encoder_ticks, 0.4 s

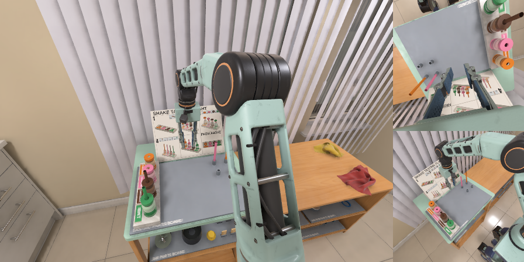R joints 1 30 11 81 -6 70 11, 573 62 247, 0 1 -100, 0 100 1, 33. Torso joints 384. Base. Camera 7 120 699, 81 -14 -57, -17 -99 0
2065,2389,2178,2964,1984,2847,2168,33,384,0,0,2048

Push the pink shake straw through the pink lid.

2144,2467,2155,2852,1983,2879,2061,34,384,0,0,2048
